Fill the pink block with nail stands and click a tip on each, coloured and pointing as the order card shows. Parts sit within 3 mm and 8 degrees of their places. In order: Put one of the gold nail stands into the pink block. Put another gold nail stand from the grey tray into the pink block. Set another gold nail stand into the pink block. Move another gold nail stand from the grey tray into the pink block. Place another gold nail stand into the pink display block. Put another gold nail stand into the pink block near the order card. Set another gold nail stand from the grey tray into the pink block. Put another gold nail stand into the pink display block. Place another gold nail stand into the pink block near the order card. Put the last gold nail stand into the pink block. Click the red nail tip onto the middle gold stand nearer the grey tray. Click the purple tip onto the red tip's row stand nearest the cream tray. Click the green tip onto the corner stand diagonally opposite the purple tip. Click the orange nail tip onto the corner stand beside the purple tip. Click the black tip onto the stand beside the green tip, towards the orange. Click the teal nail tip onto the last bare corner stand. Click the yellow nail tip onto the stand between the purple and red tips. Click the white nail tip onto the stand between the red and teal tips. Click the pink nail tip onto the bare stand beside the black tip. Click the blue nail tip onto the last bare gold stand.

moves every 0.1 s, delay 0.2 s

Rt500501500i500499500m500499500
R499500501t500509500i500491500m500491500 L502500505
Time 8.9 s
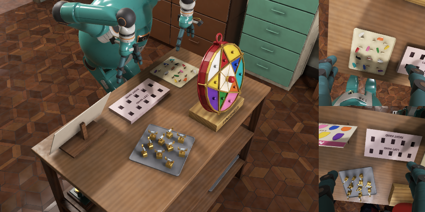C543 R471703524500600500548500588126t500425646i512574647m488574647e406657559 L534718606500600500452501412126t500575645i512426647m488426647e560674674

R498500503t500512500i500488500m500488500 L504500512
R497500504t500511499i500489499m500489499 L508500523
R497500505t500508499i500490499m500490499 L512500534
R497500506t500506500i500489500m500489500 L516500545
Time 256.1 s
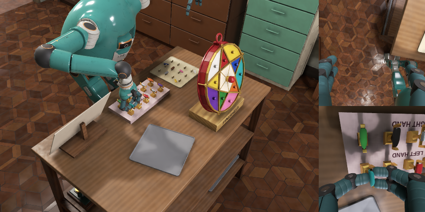C543 R472757526511599513561483577004t500488630i512509631m488509631e392684521 L552718694501600500450501413126t500575645i512426647m488426647e520679759

Rt500498500i500502500m500502500
Rt500499500i500502500m500502500
Rt500501500
hold
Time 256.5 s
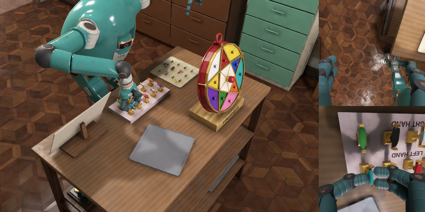C543 R472757527511599513561483577009t500485630i512512631m488511630e392684521 L552718694501600500450501413126t500575645i512426647m488426647e520679759

Rm500501500
hold
hold
hold
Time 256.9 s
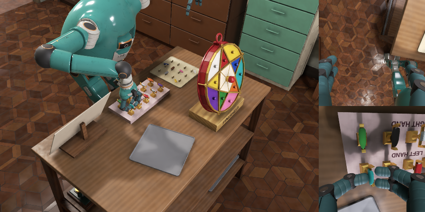C543 R472757527511599513561483577009t500486630i512513631m488513630e392684521 L552718694501600500450501413126t500575645i512426647m488426647e520679759

R499500499
R499500498
R499500498
R498500498
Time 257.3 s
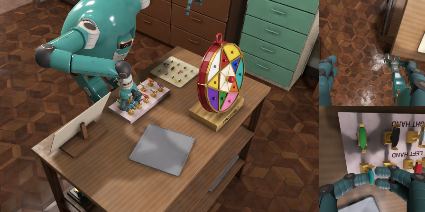C543 R472757526511598513561483577010t500486630i512513631m488513631e392684521 L552718694501600500450501413126t500575645i512426647m488426647e520679759

R498500498
R498500498
R498500498
R499500498
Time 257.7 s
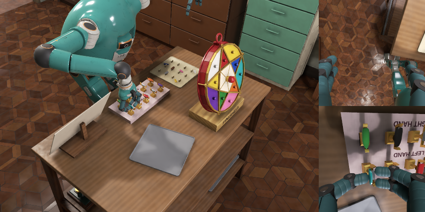C543 R471757525511599513561483577010t500486630i512513631m488513631e391684521 L552718694501600500450501413126t500575645i512426647m488426647e520679759

hold
hold
R500500500
hold
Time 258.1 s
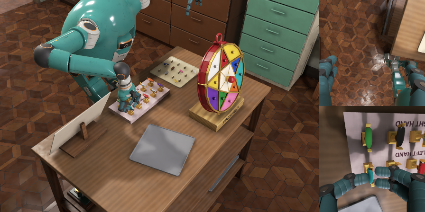C543 R471757525511599513561483577010t500486630i512513631m488513631e391684521 L552718694501600500450501413126t500575645i512426647m488426647e520679759

hold
R500499500
hold
R500499500
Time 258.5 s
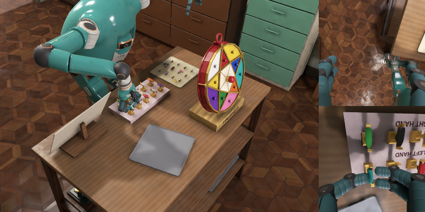C543 R471757525511599513561483577010t500486630i512513631m488513631e391684521 L552718694501600500450501413126t500575645i512426647m488426647e520679759

hold
hold
hold
Rt500505500i500496500m500496500
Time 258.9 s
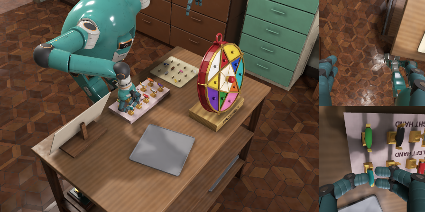C543 R471756525511599513561483577010t500486630i512513631m488513631e391684521 L552718694501600500450501413126t500575645i512426647m488426647e520679759

Ri500495500m500495500
Rt500505500i500495500m500495500
Rt500500499i500499500m500499500
Rt500502498i500498498m500499499
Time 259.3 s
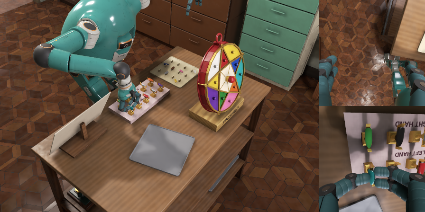C543 R471756525511599513561483577003t500489630i512510631m488510631e391684521 L552718695501600500450501413126t500575645i512426647m488426647e520679759

hold
Ri500498499m500498499
Ri500497499
Rt500502499
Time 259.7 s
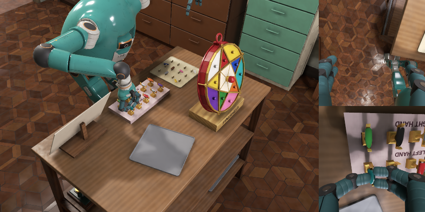C543 R471756525511599513561483577003t500490629i512510631m488510631e391684521 L552718694501600500450501413126t500575645i512426647m488426647e520679759

hold
hold
Rt500501500i500499499m500499499
Rt500499501i500501500m500501500
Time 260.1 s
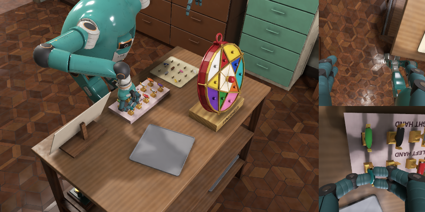C543 R471756525511599513561483577002t500490628i512509631m488510631e391684521 L552718695501600500450501413126t500575645i512426647m488426647e520679759

Rt500497501i500502500m500502500
Rt500496501i500503500m500503500
R500500500t500495500i500505500m500505500
Rt500495500i500506500m500505500
